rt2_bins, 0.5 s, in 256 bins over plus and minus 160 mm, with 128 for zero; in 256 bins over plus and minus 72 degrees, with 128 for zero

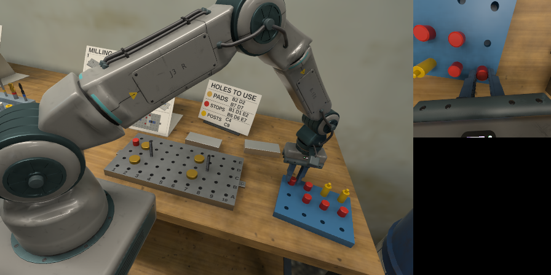R 453 -468 48, 1 0 -100, -10 100 0, 22. Base. Camera -131 -283 552, 80 15 -58, 25 -96 9

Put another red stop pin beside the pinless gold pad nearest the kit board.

0 126 142 157 128 128 128 228 128 128 128
